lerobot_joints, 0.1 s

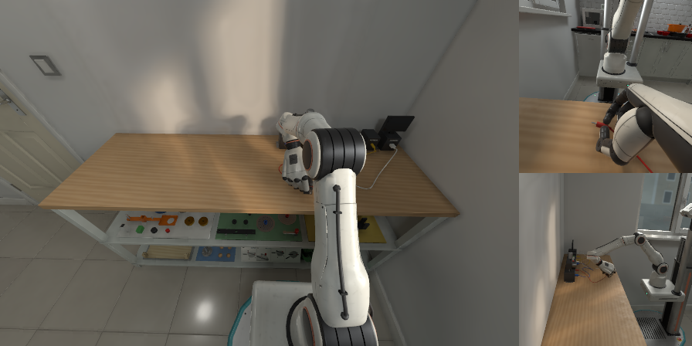R joints -5 37 80 -61 136 160, 524 -48 20, -11 -48 -87, -97 25 -1, 0, tips 25 53 154, 26 79 156, 9 62 91, -14 58 81, -31 58 74. Torso joints 365. Base. Camera 23 159 614, 71 2 -71, 3 -100 0
{"j1.pos": -5.3, "j2.pos": 37.4, "j3.pos": 79.8, "j4.pos": -61.5, "j5.pos": 136.5, "j6.pos": 159.6, "grip.pos": 0, "thumb_x.pos": 24.7, "thumb_y.pos": 52.5, "thumb_z.pos": 154.3, "index_x.pos": 26.3, "index_y.pos": 78.8, "index_z.pos": 156.4, "middle_x.pos": 9.1, "middle_y.pos": 61.7, "middle_z.pos": 91.1, "ring_x.pos": -13.7, "ring_y.pos": 57.9, "ring_z.pos": 81.5, "little_x.pos": -30.6, "little_y.pos": 58.1, "little_z.pos": 73.7, "t1.pos": 364.7, "forward.pos": 0.0, "left.pos": 0.0, "turn_left.pos": 0.0}

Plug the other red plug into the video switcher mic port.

{"j1.pos": -5.4, "j2.pos": 37.5, "j3.pos": 79.3, "j4.pos": -62.3, "j5.pos": 137.6, "j6.pos": 158.9, "grip.pos": 0, "thumb_x.pos": 25.6, "thumb_y.pos": 55.9, "thumb_z.pos": 152.8, "index_x.pos": 27.0, "index_y.pos": 74.9, "index_z.pos": 155.0, "middle_x.pos": 9.1, "middle_y.pos": 63.1, "middle_z.pos": 89.8, "ring_x.pos": -14.2, "ring_y.pos": 59.1, "ring_z.pos": 80.3, "little_x.pos": -30.4, "little_y.pos": 58.6, "little_z.pos": 72.7, "t1.pos": 364.8, "forward.pos": 0.0, "left.pos": 0.0, "turn_left.pos": 0.0}
